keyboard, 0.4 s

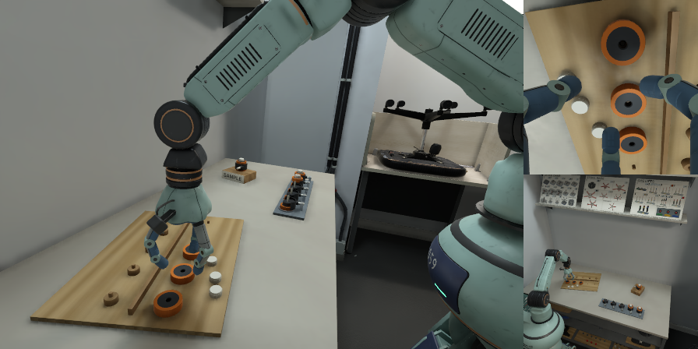R -119 302 420, 1 100 0, -78 0 63, 59, tips 0 -37 147, 32 19 147, -32 19 147. Base. Camera 391, 2 29 96, 100 -9 0

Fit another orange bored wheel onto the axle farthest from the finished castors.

> a16 f1 s32 q1
